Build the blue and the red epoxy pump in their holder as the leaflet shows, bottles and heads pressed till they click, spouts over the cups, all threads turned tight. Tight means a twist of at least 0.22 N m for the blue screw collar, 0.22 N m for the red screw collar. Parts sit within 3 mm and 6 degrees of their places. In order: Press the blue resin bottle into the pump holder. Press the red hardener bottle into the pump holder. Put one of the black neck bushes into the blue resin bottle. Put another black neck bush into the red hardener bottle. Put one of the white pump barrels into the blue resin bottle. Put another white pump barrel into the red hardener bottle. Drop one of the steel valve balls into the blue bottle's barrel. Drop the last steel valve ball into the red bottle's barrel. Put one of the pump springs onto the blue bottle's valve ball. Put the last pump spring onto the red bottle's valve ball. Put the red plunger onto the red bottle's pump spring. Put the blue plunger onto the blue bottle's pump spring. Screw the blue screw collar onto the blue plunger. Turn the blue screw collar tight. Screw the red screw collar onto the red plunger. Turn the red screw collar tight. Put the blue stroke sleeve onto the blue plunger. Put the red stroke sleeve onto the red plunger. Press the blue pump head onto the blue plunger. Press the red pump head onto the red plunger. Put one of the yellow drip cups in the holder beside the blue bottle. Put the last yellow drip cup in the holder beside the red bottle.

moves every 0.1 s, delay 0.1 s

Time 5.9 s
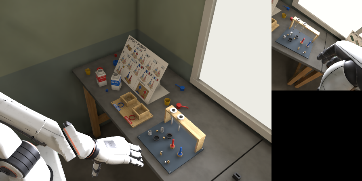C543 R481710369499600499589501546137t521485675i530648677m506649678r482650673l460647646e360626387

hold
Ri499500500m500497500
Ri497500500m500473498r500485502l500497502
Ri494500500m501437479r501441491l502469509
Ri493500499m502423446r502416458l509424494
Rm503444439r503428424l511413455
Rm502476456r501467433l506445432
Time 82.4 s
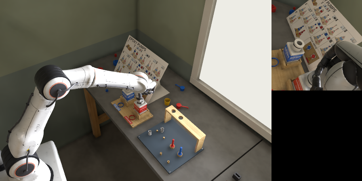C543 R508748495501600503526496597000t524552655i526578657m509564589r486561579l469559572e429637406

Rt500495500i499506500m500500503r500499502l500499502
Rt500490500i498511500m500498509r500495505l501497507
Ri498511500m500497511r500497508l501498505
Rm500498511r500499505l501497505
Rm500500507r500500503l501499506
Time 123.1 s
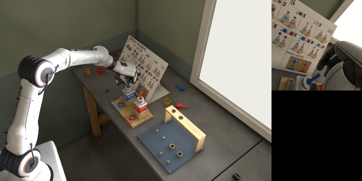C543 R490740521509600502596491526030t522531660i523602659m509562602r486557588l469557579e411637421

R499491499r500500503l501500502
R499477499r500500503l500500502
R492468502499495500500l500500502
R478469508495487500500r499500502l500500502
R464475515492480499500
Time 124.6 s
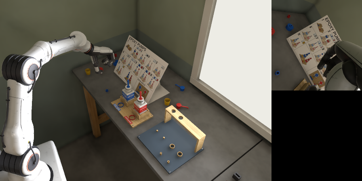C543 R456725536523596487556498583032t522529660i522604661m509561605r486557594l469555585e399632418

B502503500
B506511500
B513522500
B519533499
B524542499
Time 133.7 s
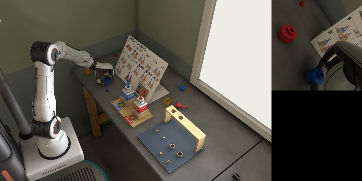C543 R451779570521596483570498572023t524535654i525596656m509564589r486561579l469560572e399652474

hold
hold
R500499499501500500500
R500500499
R500501499
R500503499
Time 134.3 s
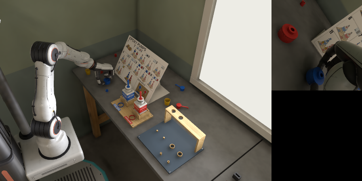C543 R451780570521596483570497572023t524535654i525596656m509564589r486561579l469560572e400653474

R500504499
R500504498
R500499499
hold
hold
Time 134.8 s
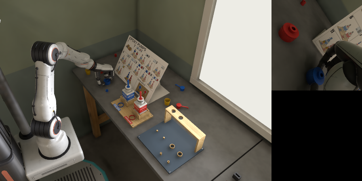C543 R451781570521596484570497572023t524535654i525596656m509564589r486561579l469560572e400653475

hold
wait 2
Rt501508498i501491498
R500499498t500503499i500496499
Rt500499500i500501500
Rt500499500
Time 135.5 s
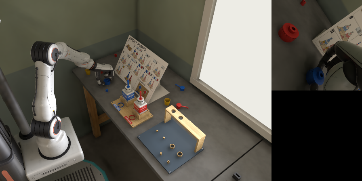C543 R451780570521596484570497572025t524534654i524596656m509564589r486561579l469560572e400653475

Rt500499500i500502500
Rt500498500i500502500
Rt499496504i499505503m500500501r500500501l500500501
Rt497496506i498506506m500499507r500500504l500500504
Rt497498505m500499508r500496508l501497507
Rt498499502m500500508r500498505l501496508
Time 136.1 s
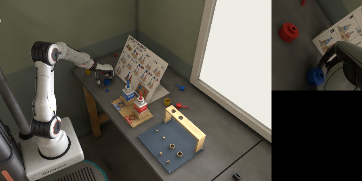C543 R451781570521596483570497572033t522529659i523603661m509563593r486561582l468560575e400653475

R500499499501500500500t501500501m500500508r500497508l501497506
R499498500504502504500t500500501m500499508r500499507l500500502
R499497500508505508500t501500500l501500503
R500497499512508511500m499499503
R501498498514509513500
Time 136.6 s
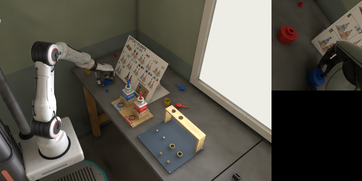C543 R450780570513599491573497568033t522529660i522604662m509562604r486557593l469556583e401652472

R501499497514508512500m500500501l500500501
R501499498513507510500
R500500498509504506500
R500499499
hold
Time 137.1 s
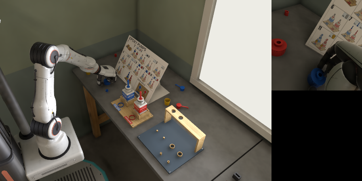C543 R450781571496599511581497558033t522529660i522604662m509562605r486557593l469556584e402650467

hold
R500500498t500501497i500498497
Rt501505494i501495494
hold
Ri501496497
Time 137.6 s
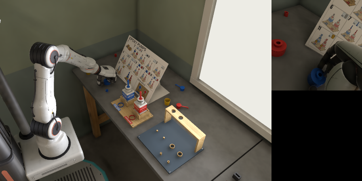C543 R450781571496599511581497558028t523532656i523600658m509562605r486557593l469556584e402650467

Ri501496500
Rt501501500i501495500
Rt500499503i500499500
Rt500504501i500497498m500500497r500500497l501500498
Rt500508500i501494497m500499495r500500496l501501496
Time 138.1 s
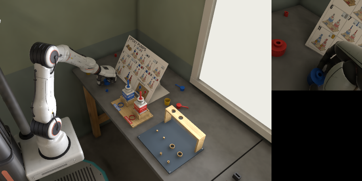C543 R450781571496599511581497558026t523532656i524597657m509562605r486557593l469556584e402650467

R500497498t500510498i501493497r500500496
R500484498t501511495i501490497m500500495r500500496l501501496
R501469498m500500495r500500496l501501497
R502460497500497501500r500501496l501501497
R503459494500494501500m500500496r500501496l500501497
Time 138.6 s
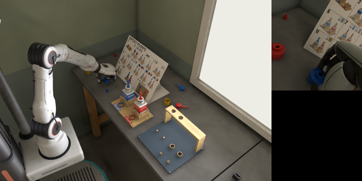C543 R450774570496599511581497558022t523535655i524596656m509561598r486557587l470557579e401648463

R505463493500493500500m500500496r499501496l500501497
R506469492499492500500
R507474492499491501500m500501496r499501497l500501497
R507477491500491501500
R507480491500491500500
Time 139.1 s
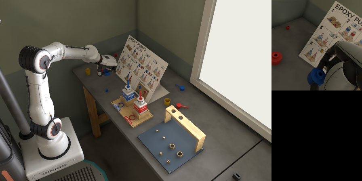C543 R453755567494599510572497570022t523536654i524596656m509562591r486559582l469559574e397645449

R507482491500490500500m500502498r500502498l500500499
R507483491500490501500
R508484490500490501500
R508485489500489500500
R508486489500488500500
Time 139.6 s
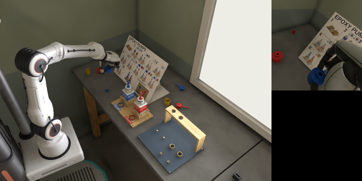C543 R457746562492599509558498582024t523536654i524596656m509564589r486560580l469559572e396644445

R509485488500487500500
R511485487500486500500
R512485486500485501500
R513485484500483501500
R514485482500480501500
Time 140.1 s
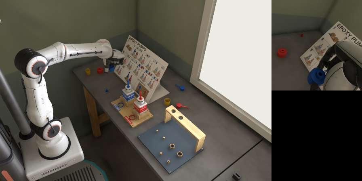C543 R462738555490599506534497594024t523536654i524596656m509564589r486560580l469559572e398644444

R516485480500478501500
R518484478500476501500
R519484476499474501500
R521484474499472501500
R522484473499470501500
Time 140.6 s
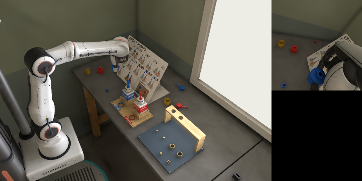C543 R470730545488599503495496600024t523536654i524596656m509564589r486560580l469559572e405645448

R522485472498469501500
R522487472498469501500
R521492473497470501500
R520499473497471501500
R519515475497473501500
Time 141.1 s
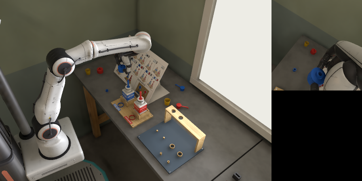C543 R483722530490599497437496578024t523536654i524596656m509564589r486560580l469559572e427654457

R516529479497478501500
R509535487497486502500
R503533493497494501500
R500521496497498500500
hold
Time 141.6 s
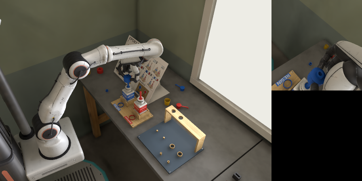C543 R489736522490599492418496557024t523536654i524596656m509564589r486560580l469559572e436661462

hold
hold
R502503499500500500500
R503506498501500501500
R502507498
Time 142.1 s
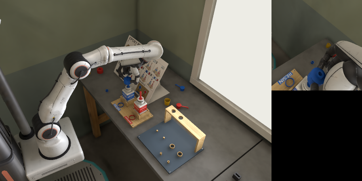C543 R489737522490599491418497557024t523536654i524596656m509564589r486560580l469559572e437661462

R500507498
R498512499
R498516500
R499514500
R499510500
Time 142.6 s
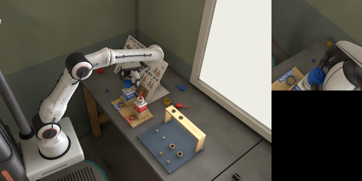C543 R489745522489599492418496557024t523536654i524596656m509564589r486560580l469559572e438662463

R499508499
R499508499
R499506499
R499503499
R500501499
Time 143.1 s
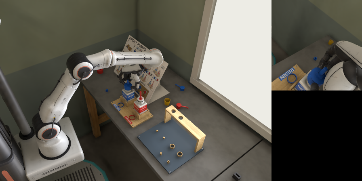C543 R489749522489599492418496557024t523536654i524596656m509564589r486560580l469559572e439663463

hold
hold
R500500498500510499500
R500500498500522499500
R500499497501532500500
R501499497501540500500
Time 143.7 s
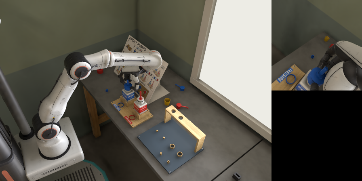C543 R489750522488599493428496569024t523536654i524596656m509564589r486560580l469559572e436660460

R500500497501545499500
R500499497501547499500
R500499497501546499500
R499500497501544498500
R499499497501540498500
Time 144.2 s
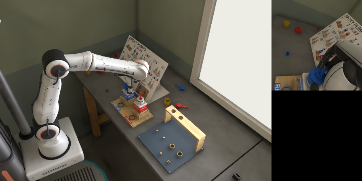C543 R489750522486599505510497599024t524535654i524596656m509564589r486560580l469559572e411646445

R499499497501536498500
R498500497500531498500
R498500498499527498500
R499500498500523499500
R499500498500519499500
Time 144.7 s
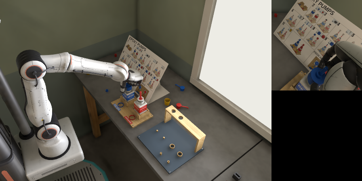C543 R489750522492599511562496579024t524536654i524596656m509564589r486560580l469559572e397644439

R499500498500516499500
R498500498499514499500
R499500498499513500500
R499500498500512500500
R499500498500511500500
